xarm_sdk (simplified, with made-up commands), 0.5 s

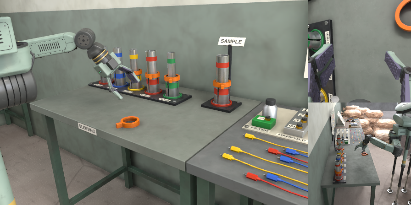R 670 24 94, 42 -36 -83, -89 3 -46, 87. Base. Camera -59 -757 412, 71 62 -34, 65 -76 -5
arm.set_servo_cartesian([670.1, 24.4, 93.8, -150.9, -17.7, -101.6])
arm.set_gripper_position(618)
base.move(0.0, 0.0, 0.0)

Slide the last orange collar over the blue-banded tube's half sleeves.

arm.set_servo_cartesian([596.4, -50.6, 60.0, -175.9, -39.9, -67.6])
